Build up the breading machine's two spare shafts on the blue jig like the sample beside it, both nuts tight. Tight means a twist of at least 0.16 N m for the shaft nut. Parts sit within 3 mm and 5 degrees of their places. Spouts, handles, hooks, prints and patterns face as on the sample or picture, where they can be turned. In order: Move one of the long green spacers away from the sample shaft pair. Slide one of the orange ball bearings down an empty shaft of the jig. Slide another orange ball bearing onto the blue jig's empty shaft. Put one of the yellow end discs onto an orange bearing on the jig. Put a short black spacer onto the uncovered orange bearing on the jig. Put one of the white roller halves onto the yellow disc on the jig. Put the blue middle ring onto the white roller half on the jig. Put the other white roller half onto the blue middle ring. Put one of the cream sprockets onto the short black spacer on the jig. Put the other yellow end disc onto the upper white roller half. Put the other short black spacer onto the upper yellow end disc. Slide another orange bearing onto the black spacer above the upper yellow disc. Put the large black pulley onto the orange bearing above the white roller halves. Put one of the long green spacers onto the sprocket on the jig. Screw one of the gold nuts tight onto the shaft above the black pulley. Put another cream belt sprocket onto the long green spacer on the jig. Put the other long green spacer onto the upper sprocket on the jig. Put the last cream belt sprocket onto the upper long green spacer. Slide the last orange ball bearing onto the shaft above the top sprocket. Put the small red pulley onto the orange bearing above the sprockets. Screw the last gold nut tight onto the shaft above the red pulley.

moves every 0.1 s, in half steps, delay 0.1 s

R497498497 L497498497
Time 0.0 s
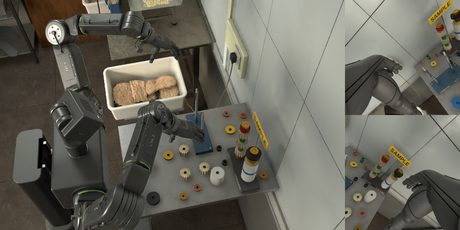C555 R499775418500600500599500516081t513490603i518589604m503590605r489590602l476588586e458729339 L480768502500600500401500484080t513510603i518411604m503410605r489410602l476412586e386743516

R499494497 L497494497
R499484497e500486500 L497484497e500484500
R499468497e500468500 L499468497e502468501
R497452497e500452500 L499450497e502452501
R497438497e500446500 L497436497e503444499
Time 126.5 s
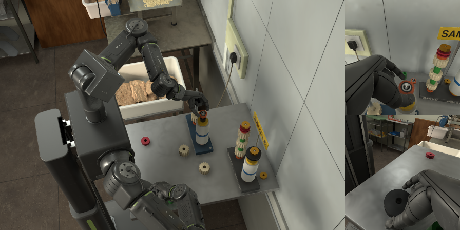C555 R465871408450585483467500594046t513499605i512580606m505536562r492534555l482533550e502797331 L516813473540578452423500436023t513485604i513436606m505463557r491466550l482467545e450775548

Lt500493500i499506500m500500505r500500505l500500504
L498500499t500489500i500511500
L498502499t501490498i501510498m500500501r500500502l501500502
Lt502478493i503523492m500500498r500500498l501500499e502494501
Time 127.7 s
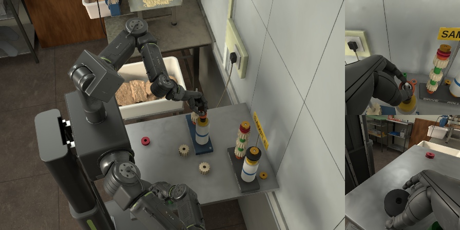C555 R465871408450585483467500594046t513499605i512580606m505536562r492534555l482533550e502797331 L516814473542577453423503437007t515474603i514446604m505463556r491466550l482467545e450776548

L497528497507500492500t502471485i504530484
L497530497507500492500t502470484i505530483m500500498r500499498l500499499
L497524497
L498518499t502471485i504530484m500500499l500499499
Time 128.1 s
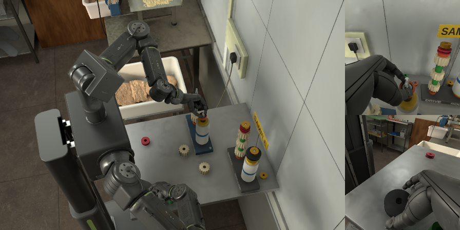C555 R465871408450585483467500594046t513499605i512580606m505536562r492534555l482533550e502797331 L515818473546577456423509437007t515474603i514446605m505462553r492465548l482466544e451779547

L498512499t502472486r500499499
Li504529485
Lt500473487
hold
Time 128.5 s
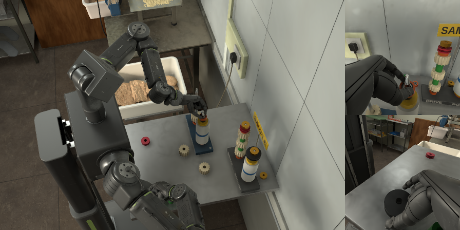C555 R465871408450585483467500594046t513499605i512580606m505536562r492534555l482533550e502797331 L515819473546577456423510437006t517473603i514446605m505462553r492464547l482465543e450780548

hold
L501512498
L501514498
L501516498
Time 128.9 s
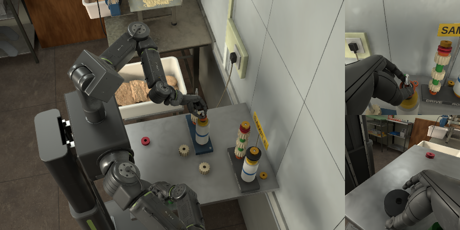C555 R465871408450585483467500594046t513499605i512580606m505536562r492534555l482533550e502797331 L515819473546577456423510437006t518473603i515446605m505462553r492464547l482465543e450780548

L501518498502500501500
hold
hold
hold
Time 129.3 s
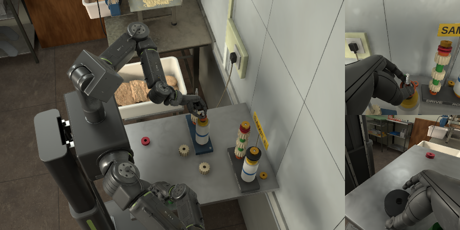C555 R464871408450585483467500594046t513499605i512580606m505536562r492534555l482533550e502797331 L515819473547577456423511437006t519473603i515445605m505462553r492464547l482465543e450780548

Lt498472486i504530484
Rt499505500i500496500 L502514496t498476488i503527486
R501502498t499511500i500491500 L502508496t496490497i501513495m500501504r500500502l501501503
Rt500512500i500490500 L502504496t494508501i499495500m500501507r500501503l501503504
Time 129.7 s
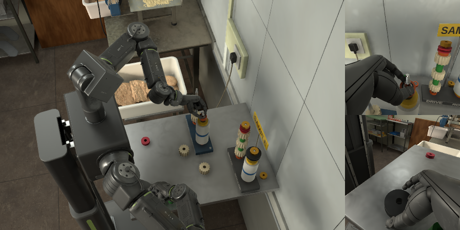C555 R465871408450585483467500594039t512504605i512575606m505536562r492534555l482533550e502797331 L515819473547577456423511437006t519473603i514445605m505463554r492464548l482465544e450780548

Rt500502500i501500500 L503500499t494515502i499489501m500499507r500502507l500501504
Rt501503500i501497500l500500499 L503498499t493517502i498487501m500500505
Rt501509499i501491499m500500498r500500498l500500498 L501496498t492519502i498489501m500500503l500500501
R497490501t501514499i501485499m500500497 L491486505500500500500t496509500i499497500r500500502l500500501
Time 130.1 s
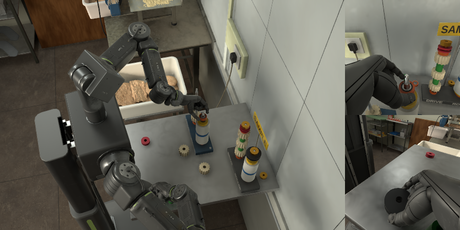C555 R465871407450585483467500594031t513510605i513570606m505536561r492534555l482533549e502797330 L516819473546577456423510437028t512488605i512433606m505463561r492466554l482467548e451780547

R498474504500502500500r500500497l501500498 L481476516499502502500t500501500i500501500l500500501e472480516
R505452513500504500500t501516498i501484498m500500497l501501498 L480458527496506505500t502497500l500500501e453462524
R516434528500508500500r500500498e502484496 L487436531494512510500l500500501e442446526
R530420547500510500500m500500497r500500498l500500498e521470513 L510428534490516513500t501498500e443444524
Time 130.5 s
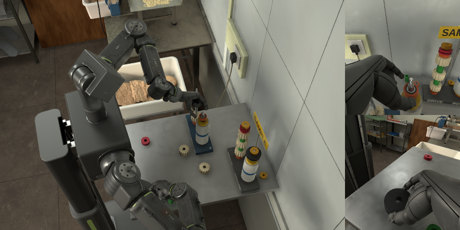C555 R467863410450585484469500595030t513510605i513569606m505536557r492534552l483534546e502795330 L513812477541578453420506440028t513489605i512433606m505463562r492466555l482467549e445775550

R543410563500514500500r500500498l500500498 L535436536488518513500
R551406575500518500500 L562462545488520508500t500499500l501500501
R555406581500520500500i501485498m500500498r499500498l500500498 L581498555488520504500
R557406582500520500500 L593532562486518498500
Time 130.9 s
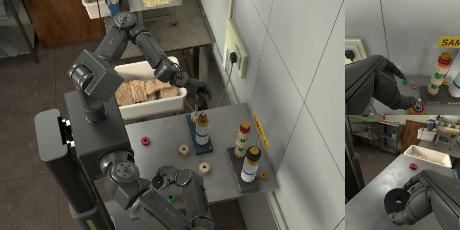C555 R474850420449585488477500597030t513510605i513569606m505536555r492533550l482534545e507790334 L521806483532577445415498448027t513488605i512433606m505463562r492466556l482467550e439770553

R557406582500520500500 L597560564485516494500e514530497
R555406581502520501500m500501499r500501499l500501499 L597580559486514492500e531536489
R555404581502520501500e538460550 L595596552487514490500e542538483
R554404580502520501500e535456551 L591608542487512490500e555544477
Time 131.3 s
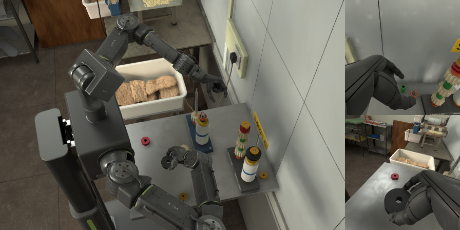C555 R484835434448585494488500599030t513510605i513569605m505537554r492534548l482534543e513784341 L538816492529571435410497456027t513488605i512433606m505463562r492466556l482467550e442775552

R552402580502520501500e534452555 L586616529487512490500
R550402579500520500500 L580622520489510491500
R552402580500520500500m500501499r500501499 L577628508488510493500
R559408583500520500500 L572626504490508494500
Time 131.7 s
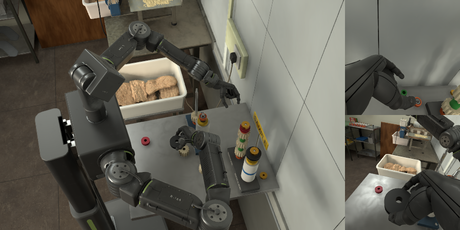C555 R493819448447585499499501600031t513510605i513569605m505538553r492534548l482535543e519776351 L552835496527564428407498463027t513488605i512433606m505463562r492466556l482467550e454780546

R567420584502522501500 L566616501492506493500
R576438583502522501500 L558600500496504494500e591536414
R580456578503522499500 L546586493498504495500
R575476570501518498500e514486562 L531572487497502497500
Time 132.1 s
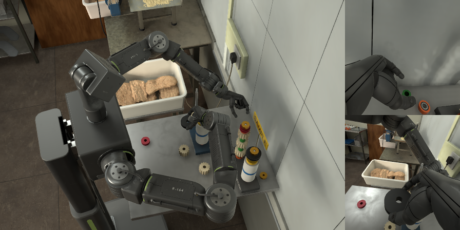C555 R505807461447585505511501599031t513510605i513569605m505538553r492535547l482535543e523771361 L563852496527559424406500466027t513488605i512433606m505463562r492466556l482467550e470782532

R564492561501514498500 L517556485
R550502546501510498500 L507538488
R538508535
R524508521
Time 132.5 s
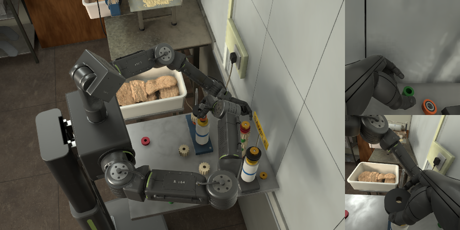C555 R515806471448585509517500598031t513510605i513569605m505538553r492535547l482535543e524771370 L565860494527558423406500467027t513488605i512433606m505463562r492466556l482467550e473789527

hold
hold
hold
hold
hold
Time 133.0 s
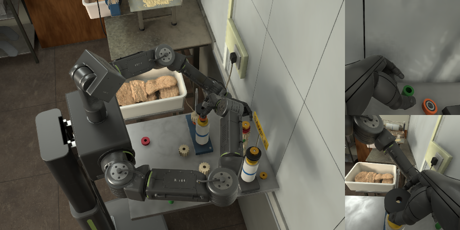C555 R517807472448585509518500598031t513510605i513569605m505538553r492535547l482535543e524771371 L565860494527559424406500467027t513488605i512433606m505463562r492466556l482467550e473790527

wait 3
R499502497 L500508489e503516488
R500504496 L505516483e503530482
R500510496 L506524481e505534476
R500514496 L503522486e506530479
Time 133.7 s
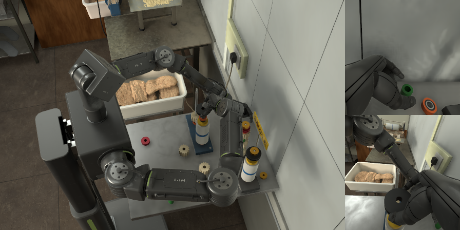C555 R517808472448585509518500598031t513510605i513569605m505538553r492535547l482535543e524771371 L566862492527559424406500467027t513488605i512433606m505463562r492466556l482467550e473793525

R499520497 L499516491
R498524499 L498510495
R497530501
R497534501t500516497r500501500
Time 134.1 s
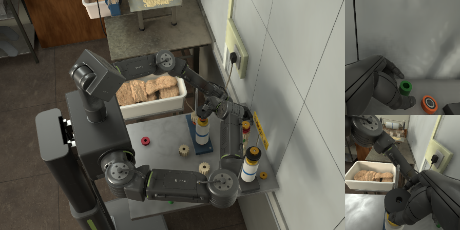C555 R517812472448585509518500598031t513510605i513569605m505538553r492535547l482535543e524774371 L567865491527559424406500467027t513488605i512433606m505463562r492466556l482467550e474795523

R496532498
R497526497500502500500
R499516497
R498506499
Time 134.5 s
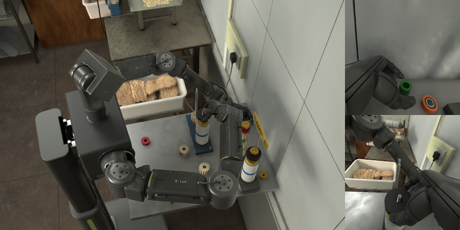C555 R517817471448585510518500598031t512511604i513570605m505538553r492536547l482535543e524776371 L567865491527559424406500467027t513488605i512433606m505463562r492466556l482467550e474795523

hold
hold
Rt501512499i501488499 L496500498t500497500i501503500
Rt500504500i500496500 Lt500492500i501509500
R496498498t500499500i500501500 L496500498t500488500i500513500
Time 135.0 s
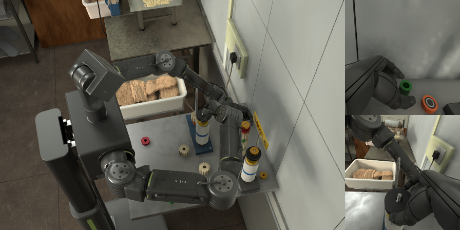C555 R517817472448585510519500598032t512510604i513570606m505538553r492536547l482535543e524776371 L567865491527559424406500467019t513483605i513439606m505463562r492466556l482467550e474795523

R499496497t500499500i500501500 Lt500489500i500511500
R515494495501498498500t500498500i500502500 Lt500496500
R532492489499496497500t500498500i500502500 L496496498t500500499i500504499
R551500476499490491500t500494500i500505500m500499501r500499501l500500501 L494480498t500494498i501509497r500500499l500500499
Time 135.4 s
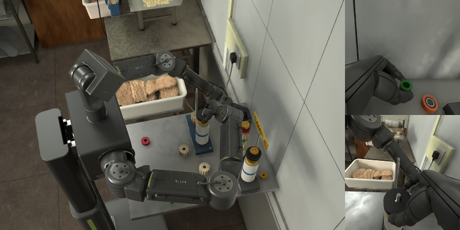C555 R519816471449585510518500598035t512508604i513572605m505538553r492536547l482535543e524776371 L566865491527559424406500467011t513478605i513446606m505463562r492466556l482467550e474796523

R559514457497482486500t500492500i500506500m500499505r500499504l501498502 L490460498t501487496i502513495m500500497r500500497l500500498
R549530434498474480500t500494500m500498506r500499503l500499504e496512477 L477432497t501484495i502514495
R528546416499468476500m500499506r500499506l500499503e493514460 L462410493500502500500l500500498
R497556402500464474500m500500505 L443390492500504500500m500500497r500500498l501500498
